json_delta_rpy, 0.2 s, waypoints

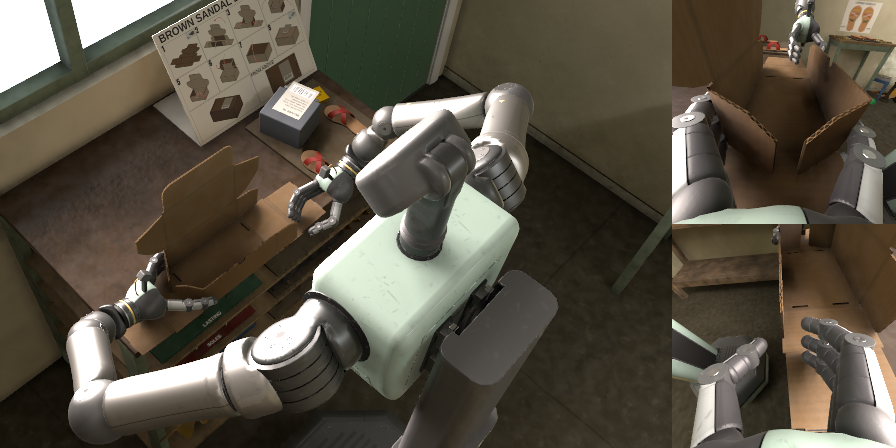R 440 -203 879, 2 87 -50, 100 -3 0, 39, tips 0 -29 145, 23 28 146, 0 28 146, -23 28 146. L 520 89 878, -4 -98 -20, -100 4 0, 126, tips 0 82 141, 23 -74 146, 0 -73 146, -23 -73 147. Base. Camera -224 608 2348, 34 -47 -81, -74 -67 8

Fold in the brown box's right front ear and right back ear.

{"right": {"position": {"x": 10.1, "y": 36.9, "z": -1.6}, "rotation": {"roll": 6.4, "pitch": 0.5, "yaw": -0.3}, "grip": 0.32, "thumb": {"thumb_x": 0.0, "thumb_y": -0.4, "thumb_z": 0.1}, "index": {"index_x": 0.0, "index_y": 0.3, "index_z": 0.1}, "middle": {"middle_x": 0.0, "middle_y": 0.3, "middle_z": 0.1}, "ring": {"ring_x": 0.0, "ring_y": 0.3, "ring_z": 0.1}}, "left": {"position": {"x": -1.9, "y": -0.3, "z": -4.8}, "rotation": {"roll": 0.1, "pitch": 0.6, "yaw": -0.1}, "grip": 0.97, "thumb": {"thumb_x": 0.0, "thumb_y": -9.2, "thumb_z": 4.1}, "index": {"index_x": 0.0, "index_y": 3.7, "index_z": 1.5}, "middle": {"middle_x": 0.0, "middle_y": 2.8, "middle_z": 1.1}, "ring": {"ring_x": 0.0, "ring_y": 12.9, "ring_z": 3.7}}, "base": {"forward": -0.1, "left": 0.0, "turn_left": 0.0}}
